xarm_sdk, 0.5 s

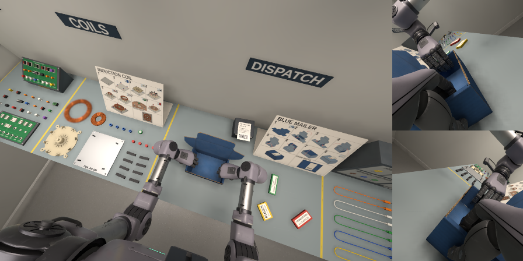R 323 -110 900, -3 8 -100, -9 99 9, 3, tips 15 34 124, 21 53 125, 5 52 125, -11 50 121, -29 52 109. L 334 91 892, 0 -17 -98, -1 98 -17, 20, tips 15 -31 123, 22 -65 125, 5 -67 124, -13 -68 121, -32 -66 109. Base. Camera 214 16 1788, 35 10 -93, 28 -96 0
right.set_servo_cartesian([323.4, -110.3, 899.6, 175.1, -1.0, -174.6])
right.set_gripper_position(30)
right.move_thumb(14.9, 33.9, 124.1)
right.move_index(20.9, 52.9, 125.0)
right.move_middle(5.0, 51.7, 124.8)
right.move_ring(-11.0, 50.2, 121.5)
right.move_little(-29.1, 51.9, 108.5)
left.set_servo_cartesian([333.9, 90.9, 892.2, -170.0, -0.1, -179.3])
left.set_gripper_position(175)
left.move_thumb(14.9, -31.3, 122.7)
left.move_index(22.1, -65.3, 124.5)
left.move_middle(5.0, -66.9, 124.4)
left.move_ring(-12.6, -67.8, 121.2)
left.move_little(-32.0, -66.0, 109.2)
base.move(0.0, 0.0, 0.0)

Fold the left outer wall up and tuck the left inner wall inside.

right.set_servo_cartesian([321.1, -109.0, 895.7, 174.9, -1.2, -174.5])
right.set_gripper_position(0)
right.move_thumb(17.1, 65.8, 110.1)
right.move_index(19.9, 34.8, 116.2)
right.move_middle(5.0, 45.2, 121.6)
right.move_ring(-11.1, 47.7, 120.4)
right.move_little(-29.7, 51.6, 108.5)
left.set_servo_cartesian([331.0, 94.7, 888.1, -168.7, -0.2, -181.4])
left.set_gripper_position(30)
left.move_thumb(18.1, -57.4, 113.2)
left.move_index(21.2, -49.2, 119.6)
left.move_middle(5.0, -57.3, 121.7)
left.move_ring(-12.6, -63.9, 120.3)
left.move_little(-33.0, -64.5, 109.3)
